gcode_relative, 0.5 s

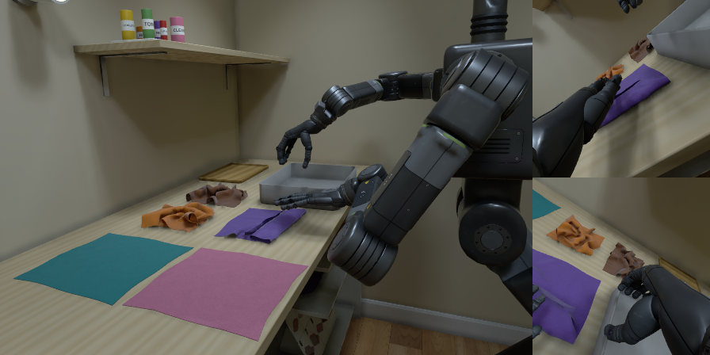R 482 -160 952, 9 14 -99, 100 -2 9, 60, tips 15 9 125, 21 84 126, 4 84 125, -12 85 121, -28 87 110. L 386 -22 813, 40 0 -92, -92 0 -40, 29, tips 56 -104 74, 27 -143 97, 4 -153 102, -18 -145 97, -39 -120 89. Base. Camera 77 939 1191, 40 -89 -24, -91 -41 -2

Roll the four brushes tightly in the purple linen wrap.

T1 G91 G1 X0.0 Y0.0 Z0.0 A0.0 B0.0 C0.0 S59.4
T2 G91 G1 X-2.1 Y-2.5 Z-31.3 A0.0 B0.0 C0.0 S29.5
